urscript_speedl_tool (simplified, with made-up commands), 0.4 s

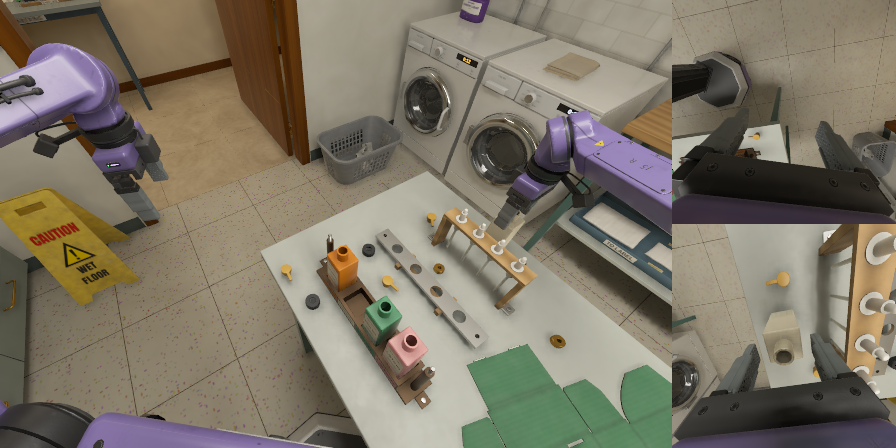R 410 516 440, 0 100 -1, -83 -1 -56, 72. L -342 393 388, 0 100 0, -21 0 98, 94. Base. Camera 650, 0 78 62, 100 0 0

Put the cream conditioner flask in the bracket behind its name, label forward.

right: speedl(in_tool([0.001, 0.000, 0.036, 0.02, 0.00, 0.00]), a=5)
right: rq_move(61)
left: speedl(in_tool([0.000, 0.000, 0.000, 0.00, 0.00, 0.00]), a=5)
left: rq_move(1)
set_base([0.000, 0.000, 0.000])
